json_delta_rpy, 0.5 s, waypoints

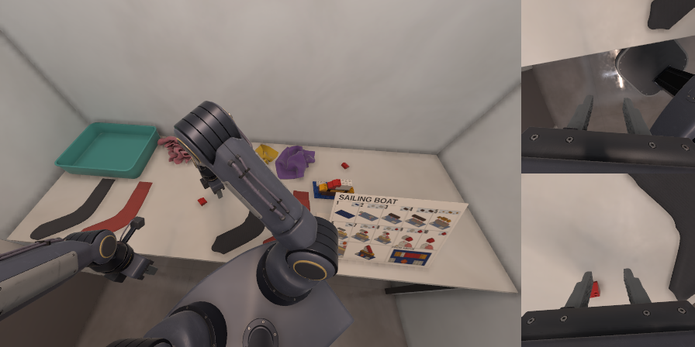R 481 -98 97, -1 0 -100, -100 -3 1, 46. L 293 199 201, 0 0 -100, -80 -60 0, 44. Base. Head -33 55. Camera 34 -38 811, 49 -31 -82, -54 -84 0

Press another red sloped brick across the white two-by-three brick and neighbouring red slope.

{"right": {"position": {"x": 40.4, "y": 75.5, "z": -39.9}, "rotation": {"roll": 0.0, "pitch": -0.4, "yaw": 6.8}}, "left": {"position": {"x": 0.0, "y": 0.1, "z": -0.1}, "rotation": {"roll": 0.1, "pitch": 0.0, "yaw": 0.0}}, "base": {"forward": 0.0, "left": -0.1, "turn_left": 0.0}, "head": {"pan": 0.1, "tilt": 0.0}}
